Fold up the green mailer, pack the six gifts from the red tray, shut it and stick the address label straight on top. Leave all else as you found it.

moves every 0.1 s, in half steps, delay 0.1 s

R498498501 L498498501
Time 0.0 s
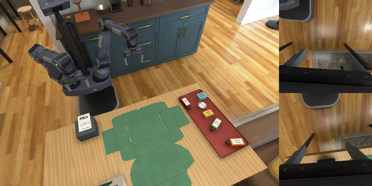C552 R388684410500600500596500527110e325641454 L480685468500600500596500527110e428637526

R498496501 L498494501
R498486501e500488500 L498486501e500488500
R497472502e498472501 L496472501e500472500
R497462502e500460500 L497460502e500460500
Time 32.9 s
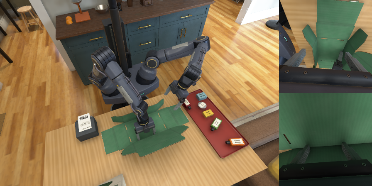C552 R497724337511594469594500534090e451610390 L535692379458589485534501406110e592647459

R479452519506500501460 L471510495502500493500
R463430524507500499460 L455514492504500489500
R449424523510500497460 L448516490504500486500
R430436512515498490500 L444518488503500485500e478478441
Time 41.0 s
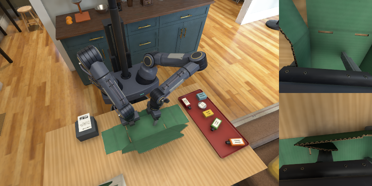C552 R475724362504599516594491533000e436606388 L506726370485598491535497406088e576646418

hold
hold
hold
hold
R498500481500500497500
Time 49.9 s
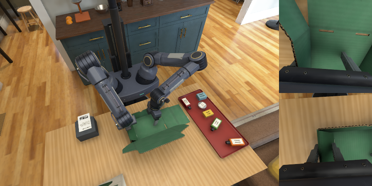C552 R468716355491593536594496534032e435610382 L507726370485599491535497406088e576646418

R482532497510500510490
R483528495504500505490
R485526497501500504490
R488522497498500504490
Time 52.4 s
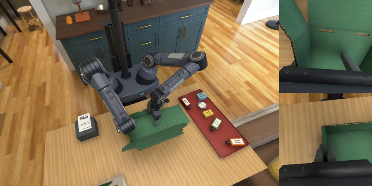C552 R465718354484589542594500534008e439615377 L507726370485599491535497406088e576646418

R501542502
R501550502
R501540504502500499509
R499538506
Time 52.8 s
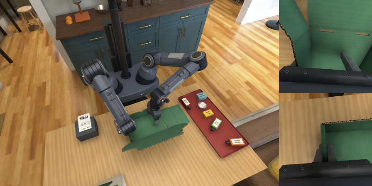C552 R465722354485590541594500534010e440616376 L507726370485599491535497406088e576646418

R499538508
R497534510
R496532511514500504500
hold
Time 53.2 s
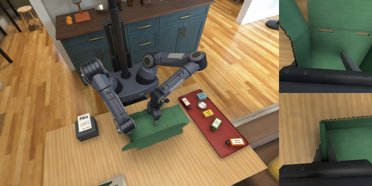C552 R465724353487592536594500534010e439615376 L507726370485599491535497406088e576646418

hold
hold
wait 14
R497522512518500506490 L498466504
R497514512 L501420504e502468524
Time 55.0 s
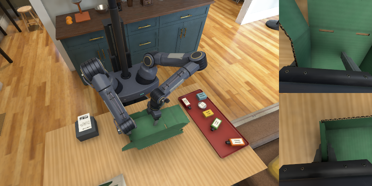C552 R465724353487592536594500534010e439615377 L507726370485599492535498406088e576646418

R496506514 L504390502502502503500e501458533
R490502510 L510394500502496503460e499458534
R473502504 L532430489506468513460e514478543
R451506496 L560464475510438523460e531498552
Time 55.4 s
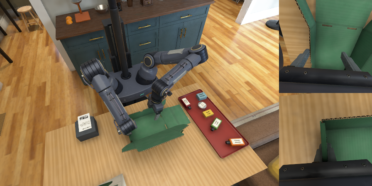C552 R466723353487591538594500534009e439616377 L508707370483598493536500407088e576638424

R440508489 L575486469512424528500
R442508488508502504523 L570490469511426527462
R459502494 L543496481508454517500
R480496501 L513498494502484506500
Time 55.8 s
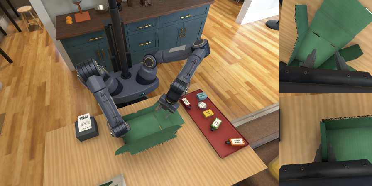C552 R456723351485591539593500536009e435615376 L522702364469594489575517436049e582638435

R491486502e507502499
R496472501 L501500502500498500460
R499452498493500498500 L515502493505488509500
R501434494482500494500 L530502486509476518500
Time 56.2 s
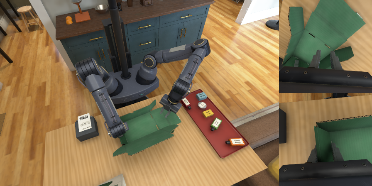C552 R454718350485590541594500534032e434614377 L525701362467593488579521443019e583638437

R502428493479500493500 L537504486510468523500e521532514
R504434492481496492540 L539504484509466524500
R511452494483478488540 L540504483509468524500
R516466495483456482540 L539502482512468524500
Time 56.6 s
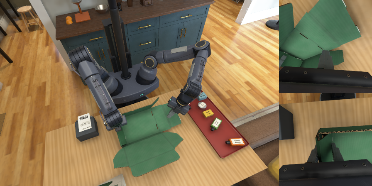C552 R455704349490596527593499537032e427605387 L533702359454588485585538465000e587643440

R523482494487430477540 L537502478512470521500
R532490495486410473540 L534502475512470521500
R535498495486406473539 L530504473511472520500
R534500498487410474500 L526502469510474515500
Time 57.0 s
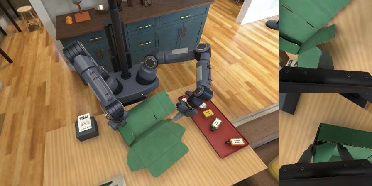C552 R461700347497599513558492581071e421602392 L541703354444581481583555488000e590648441

R536500497488406472500 L521502463510478513500
R537502498488402472500 L516502459512480511500e497524467
R543508506489408473500 L502500455512482511500
R528522506491426479500 L511502453512482508500
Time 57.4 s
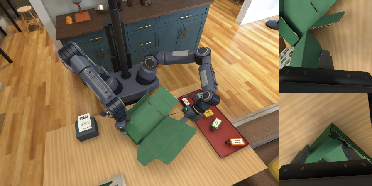C552 R469701346510599505494495600090e416603391 L546703346439577479577563506000e590653437

R517536502494456487500 L508502455511484507500
R515550506497472492500 L503504456511484507500
R509562508 L497508461509488505500
R503570508 L493512469508492501500
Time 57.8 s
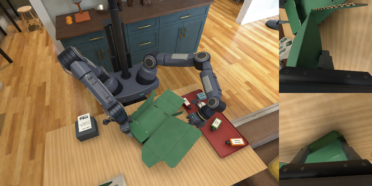C552 R472709345516599505473499596090e415605386 L549704337437574477571567521000e587656429

R500590510 L487518474506494498500
R499502498500500500500 L500500503500502500500
hold
R502500499
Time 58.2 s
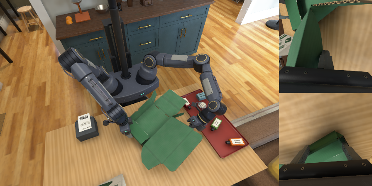C552 R472710345516598508478496597090e416606385 L550705335436573475570568523000e586658427

L492496503
hold
hold
hold
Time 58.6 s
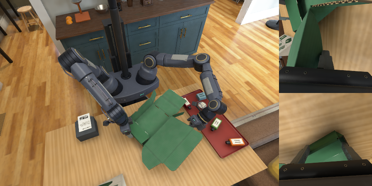C552 R472710345516598507475497597089e416606385 L550705335437573476570568522000e587657427

L500502503
L507504505503500500500
L513508507
L519510508503500500500
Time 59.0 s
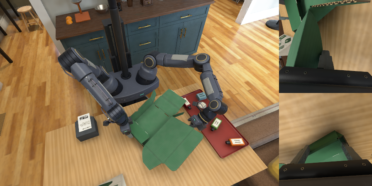C552 R472710345516598507475497597090e416606385 L551705335437573476570568523000e587657427

L523510507503500500500
L523510507503498500500
L526510507
L527508509501500502500
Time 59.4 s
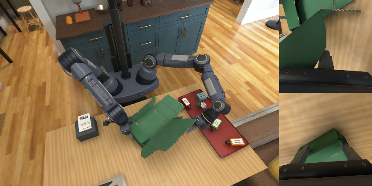C552 R472710345516598507475498597090e416606385 L556708336436574477569568525000e587659428

L530506509
L532506511
L532506511
L534504511
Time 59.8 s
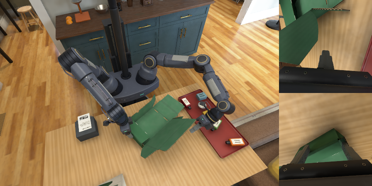C552 R472710345516598507475498597090e416606385 L563710338436573477569568525000e588660429

L534500511
L535492515
L535476521
L534462524e504490515
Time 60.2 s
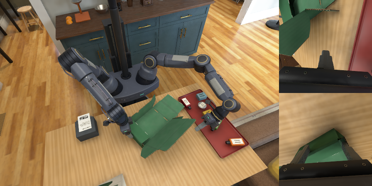C552 R472710345516598507475498597090e416606385 L571709341436573477569568525000e589661430

L527460522e503490510
L519468518e501490507
L510482510e498494501
Le499500498
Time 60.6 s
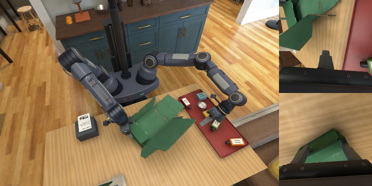C552 R472710345516598507475498597090e416606385 L577702345436573477569568525000e590659433

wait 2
L497498502
hold
R498494501
R498486501
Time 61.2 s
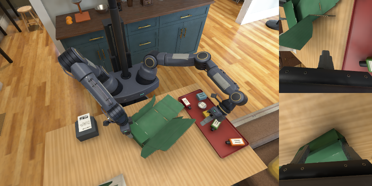C552 R472710345516598507475498597090e416606385 L577702345436573478569568525000e590658433

R498474501
R498464501
R502464509497496500460
R506472521496490501460
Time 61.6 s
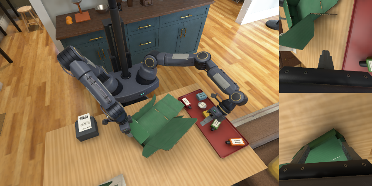C552 R472705345516598506474498597090e415605387 L577702345436573478569568525000e590658433

R510484538493482501460
R517494553490474500500
R519500562488470502460
R521502565487468503471
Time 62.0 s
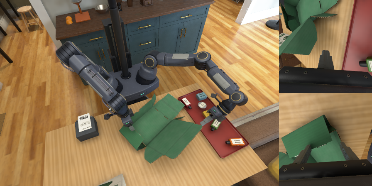C552 R474701351516599504465502594081e413602392 L577702345436573478569568525000e590658433

R521502565487466503500
R521502565487466503500
R518512555488472502500
R513528536493482501500
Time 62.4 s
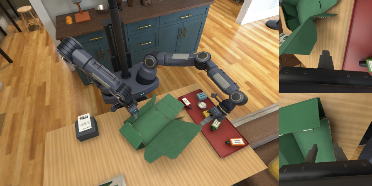C552 R479702366513599497441511580045e414600397 L577702345436573478569568525000e590658433

R510546515497490500500
R507558502
R502558496
R499546496
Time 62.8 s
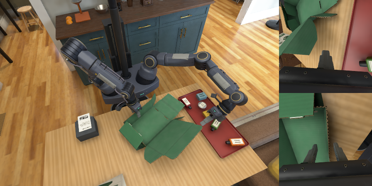C552 R482711370513599495433513573045e420601394 L577702345436573477569568525000e590658433

R500528497
R500512500
hold
hold
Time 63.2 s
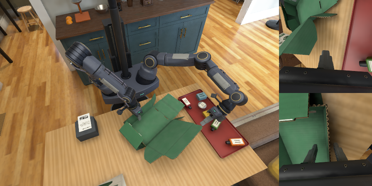C552 R483718369513599495433513574045e424603390 L577702345436573477569568525000e590658433

R497498500499500498460
R497498500500500500460
R498498501500500500460
R498500501500500500460
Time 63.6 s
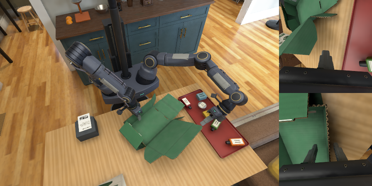C552 R482718369513599494434513574042e424603390 L577702345436573477569568525000e590658433

R498500501500500500472
hold
hold
hold
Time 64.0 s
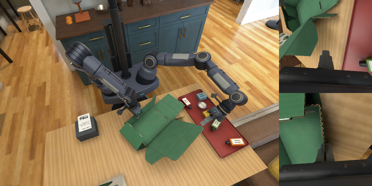C552 R483718369513599495433513574003e424603390 L577702345436573477569568525000e590658433

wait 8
R496500501
hold
hold
hold
R488500502500508500500
R477500500500514500500
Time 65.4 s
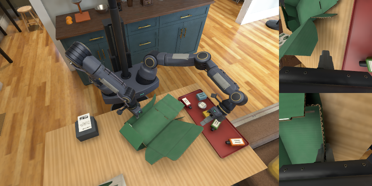C552 R482718369514599494433513573002e424603390 L577702345436573477569568525000e590658433

R467500501500522500500
R463500499500528500500
R464498500502532499500
R471498502502532499500
